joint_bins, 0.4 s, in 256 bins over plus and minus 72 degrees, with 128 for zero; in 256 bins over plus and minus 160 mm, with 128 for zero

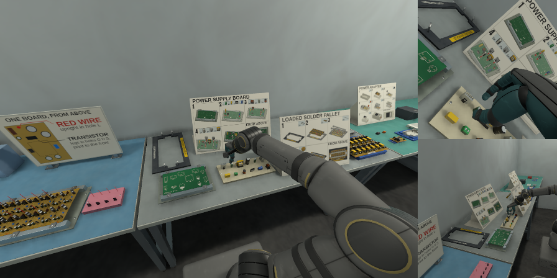R joints -64 -30 -65 118 -36 41 13, 450 -75 136, 0 0 -100, 100 0 0, 12, tips 12 22 105, 13 56 106, 5 37 62. Torso joints 405. Base. Camera 23 136 592, 78 -21 -59, -26 -97 0

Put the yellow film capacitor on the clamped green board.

128 128 128 128 128 128 128 36 128 128 128 128 128 128 128 128 128 99 128 128 128
